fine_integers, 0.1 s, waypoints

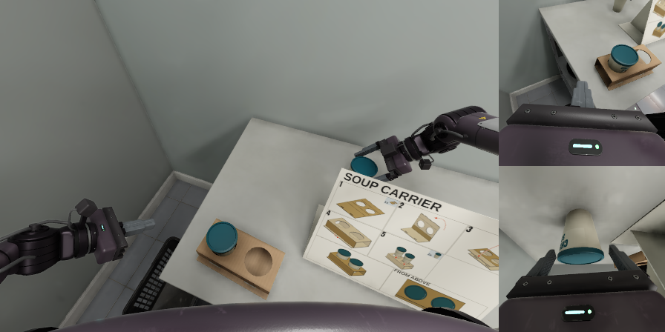R 536 -384 922, 10 65 -75, -99 14 -1, 104. L 356 237 969, 45 -65 -62, -82 -57 0, 0. Base. Camera 128 -4 1509, 59 -3 -80, -4 -100 0
53590,-38398,92228,-16649,19017,6144,10389,35646,23742,96935,22210,-11708,10792,0,0,0,0

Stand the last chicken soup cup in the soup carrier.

53658,-38428,92158,-19178,20917,3577,10389,35657,23799,96915,22195,-11766,10734,354,-33,12,-2
